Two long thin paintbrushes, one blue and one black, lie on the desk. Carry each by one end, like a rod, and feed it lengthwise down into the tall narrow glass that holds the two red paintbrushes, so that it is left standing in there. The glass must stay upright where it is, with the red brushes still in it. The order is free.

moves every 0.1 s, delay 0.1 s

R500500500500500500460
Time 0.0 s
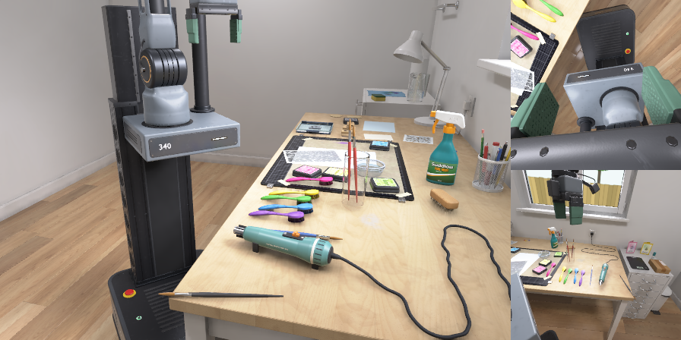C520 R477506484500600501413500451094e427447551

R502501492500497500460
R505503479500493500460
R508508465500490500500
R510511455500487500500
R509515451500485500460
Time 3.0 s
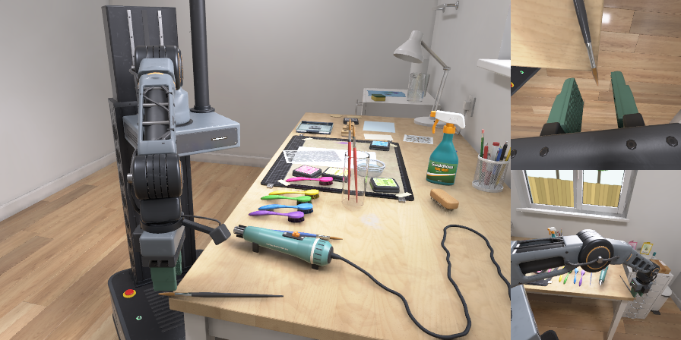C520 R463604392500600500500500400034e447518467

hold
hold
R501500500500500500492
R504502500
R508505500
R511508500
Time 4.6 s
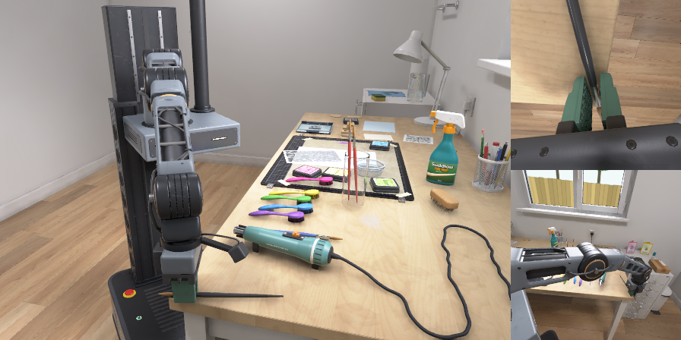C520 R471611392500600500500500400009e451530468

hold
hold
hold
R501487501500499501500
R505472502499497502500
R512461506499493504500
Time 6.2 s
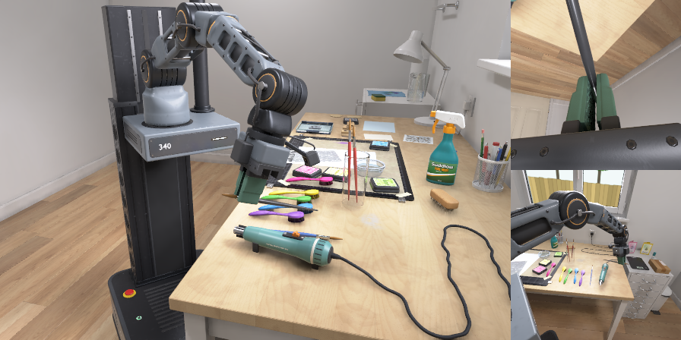C520 R498569407468593483549501413007e470496482

R530473516495487511500
R529473517495487511500
R530473517494487511500
R531474519493487511500
R532473520492488511500
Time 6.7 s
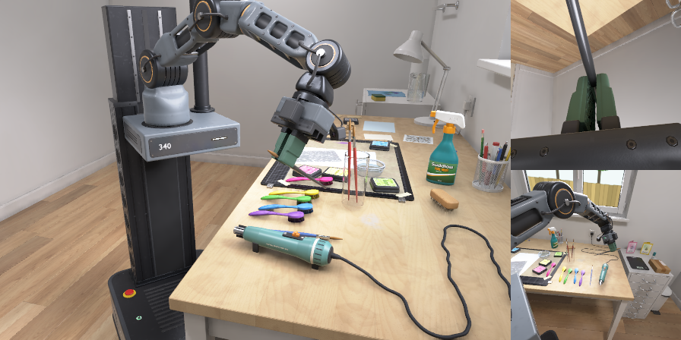C520 R515554417456582464569506428007e480491492

R533472522491488510500
R533472523491488510500
R533472524490489510500
R534472526489489509500
R534473528489489509500
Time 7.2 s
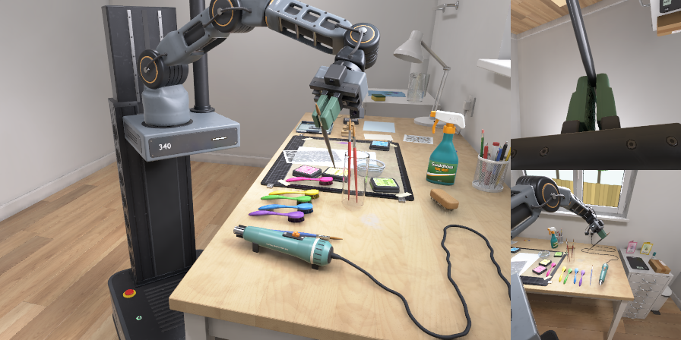C520 R534538429453565440583509444007e488488504

R534474530488490508500
R533475532488491507500
R532476534488491507500
R531478536488491506500
R531480537487491505500
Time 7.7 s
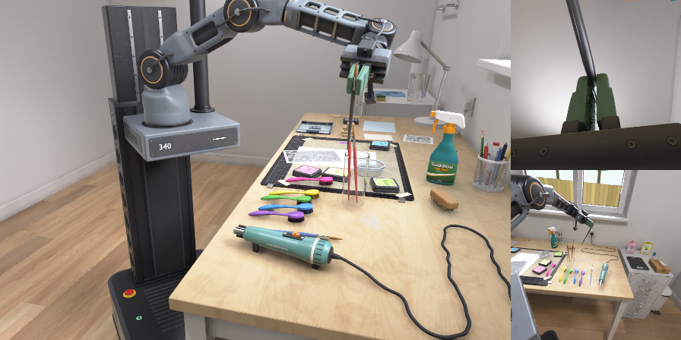C520 R552524447458542419590511459007e495488517

R530483539487491504500
R529487541487492503500
R527493542487492502500
R525501542488492502500
R520511535490494501500
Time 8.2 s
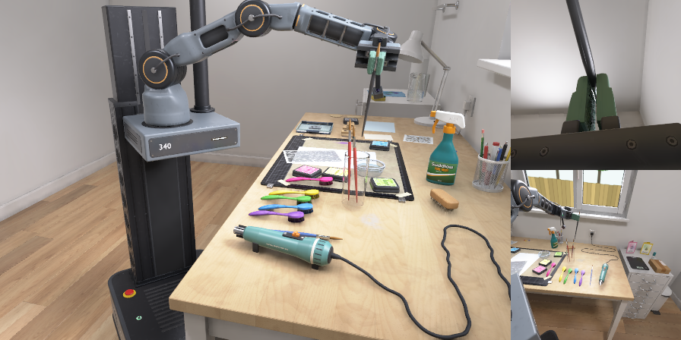C520 R568517470471518406596508472007e501491530

R514519526493496500500
R507520515496497500500
R502517507
R500510502
hold
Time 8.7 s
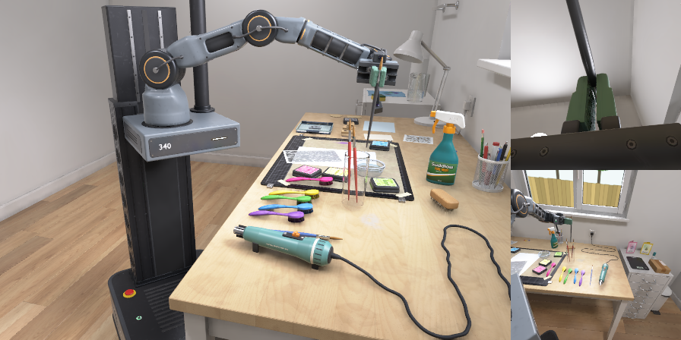C520 R574526480477509403597506477007e505497536

hold
hold
R500500500
R500501500
R497505501
R495510502
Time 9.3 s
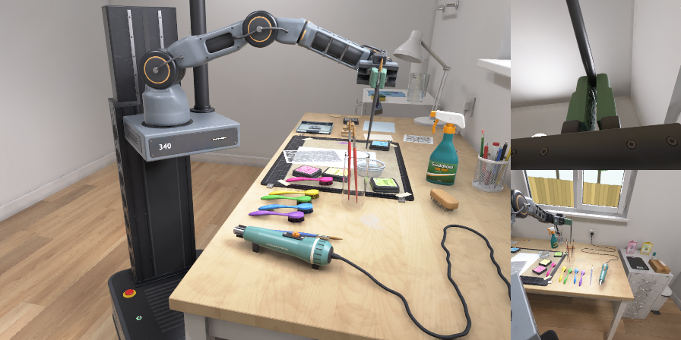C520 R574527480476509403597506477007e505498536

R495518503
R497527504
R498537504
R498544504
R498548505
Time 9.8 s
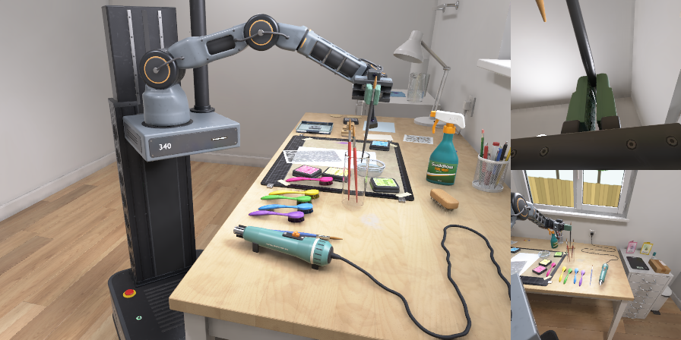C520 R572539482476509403597506477007e506501537

R498546505
R498538504
R499528502
R499518502
R499511501500500500510
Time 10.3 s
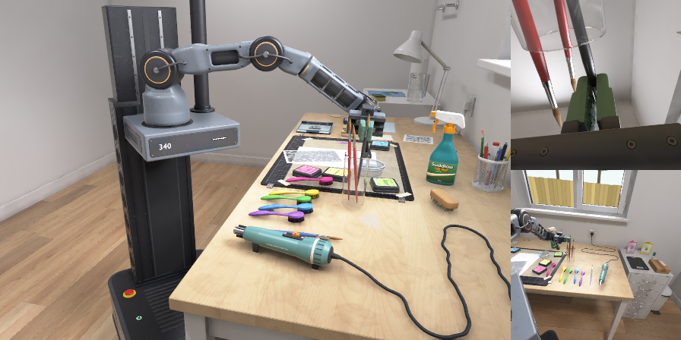C520 R571561484476509403597506477007e510515538

R500505500
R500501500
hold
hold
hold
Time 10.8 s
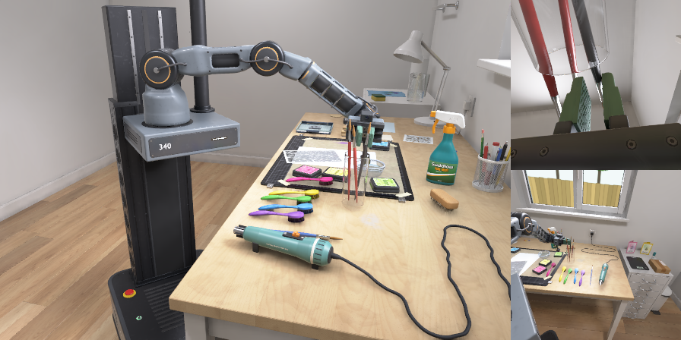C520 R571564484476509403597506477017e510517538

hold
hold
hold
R502492507
R503482516501500500500
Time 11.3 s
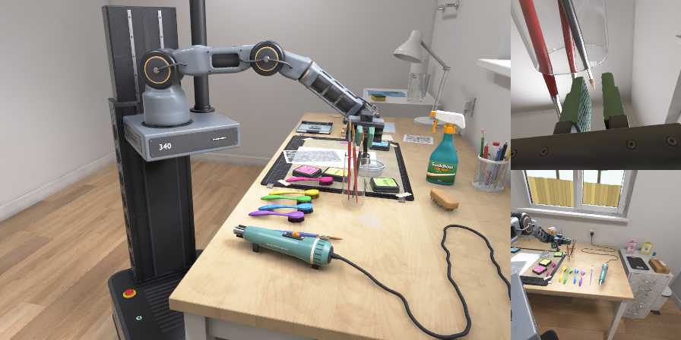C520 R571564484476509403597506477017e510517538

R502470525502501499500
R499463529504503498500
R494458527507505496500
R488459520510507495517
R483466509512509494500
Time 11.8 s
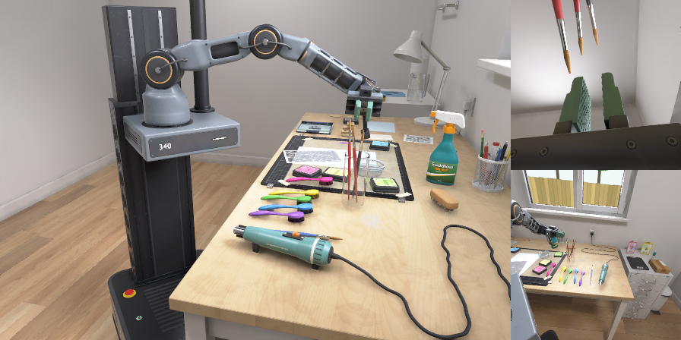C520 R571550496474514404597505474017e507504544

R481476499513510492500
R481484492514510491500
R481490488514511491500
R481495486512511491500
R482499484511511491500
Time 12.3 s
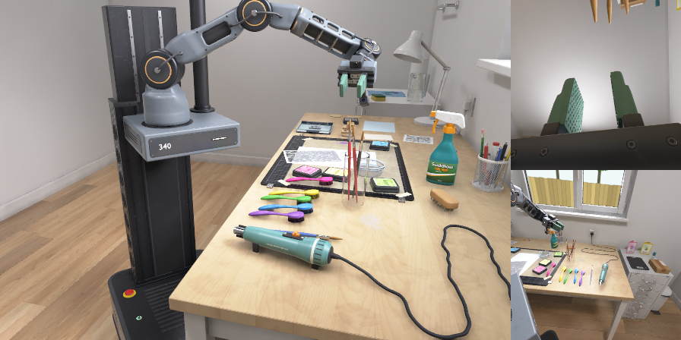C520 R560535497461543418590499457034e500486541

R482501484511511490500
R484503485511511490500
R485505485510512490500
R486506484510512490500
R487507484509512489500
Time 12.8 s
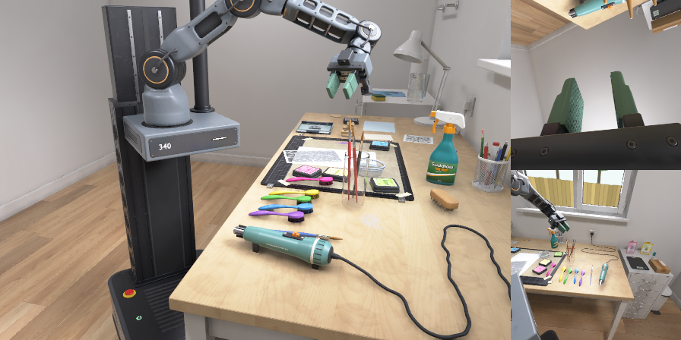C520 R551536489456565438578494438034e494478533

R487509484508513489500
R489510485508513489500
R491510485508513489500
R491511484507513489500
R492512484506513490500
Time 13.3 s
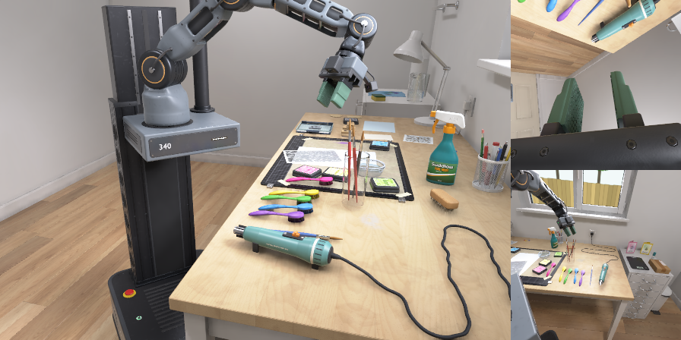C520 R545541480459583461558491419034e489474525

R493513484505513490500
R495514483505514489500
R495515482505514489500
R496517481505514490500
R497519481505515490500
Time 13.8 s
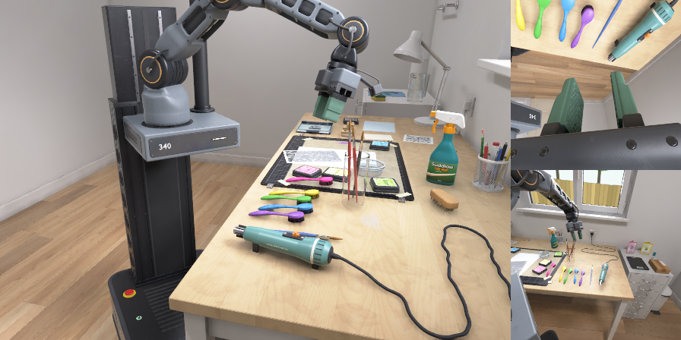C520 R541549471470593480533490406034e485475517

R498521479504515490500
R498524478503515490500
R499527477503515490500
R500533475503515490500
R501538474502515491500
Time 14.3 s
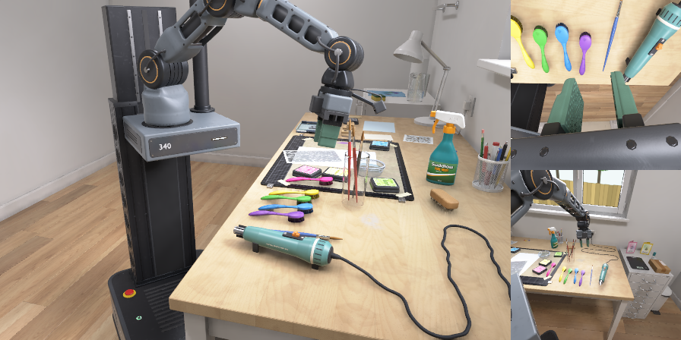C520 R540562459484599494502494400034e484480507

R501543475502513492500
R501546477501511493500
R501549481500509495500
R501550486500507496500
R501546491500504497500
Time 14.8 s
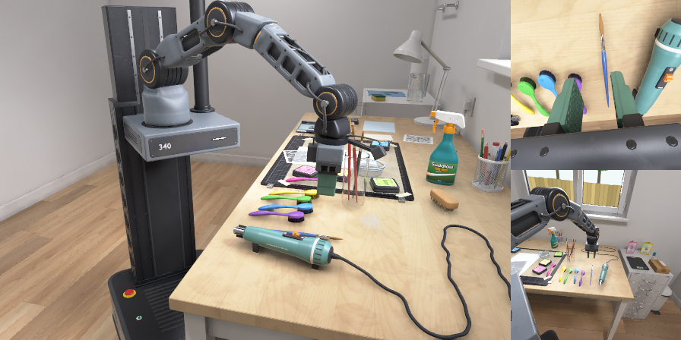C520 R541586446497600499478499402034e486496495

R500539495500502498500
R500529498
R500520499
R500510500
hold
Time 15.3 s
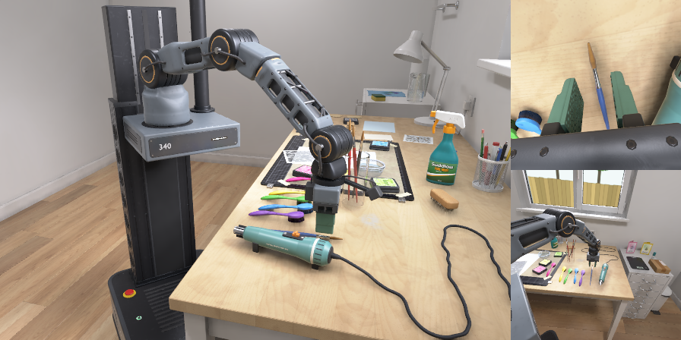C520 R541605443500600500473500404034e488510491

hold
R499503500500500500492
R497507500
R496510500
R496511501500500500494
